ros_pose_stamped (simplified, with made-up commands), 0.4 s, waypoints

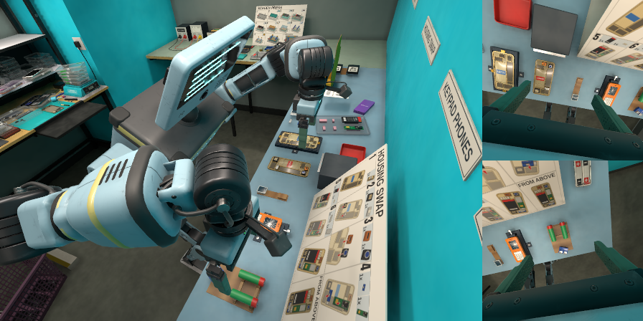R 502 -345 243, 0 0 -100, 0 -100 0, 110. L 524 88 230, 0 0 -100, 0 -100 0, 110. Base. Camera 634 -517 672, -37 64 -67, 90 42 -10
right_pose: {position: {x: 0.5017, y: -0.3451, z: 0.2434}, orientation: {x: -1.000, y: 0.000, z: 0.001, w: 0.000}}
right_gripper: {position: 0.1100}
left_pose: {position: {x: 0.5243, y: 0.0876, z: 0.2298}, orientation: {x: 1.000, y: 0.000, z: -0.001, w: 0.000}}
left_gripper: {position: 0.1100}
base: {forward: 0.0000, left: 0.0000, turn_left: 0.000}

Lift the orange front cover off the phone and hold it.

right_pose: {position: {x: 0.5005, y: -0.3442, z: 0.2442}, orientation: {x: -1.000, y: 0.001, z: 0.000, w: 0.000}}
left_pose: {position: {x: 0.5232, y: 0.0885, z: 0.2302}, orientation: {x: 1.000, y: 0.000, z: -0.001, w: 0.000}}
base: {forward: 0.0255, left: -0.0190, turn_left: 0.024}
